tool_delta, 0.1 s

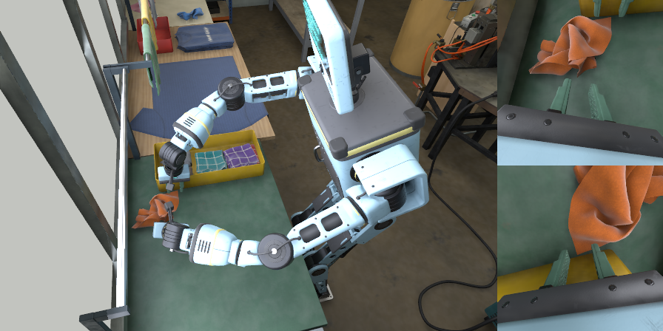R -273 1044 798, -12 99 4, -97 -11 -23, 38. L -275 1041 628, -34 73 60, 94 32 15, 30. Base. Camera 1086, 1 75 66, 100 -2 0

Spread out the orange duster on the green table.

R499501507500500500500 L498500511500500500500 B500500500
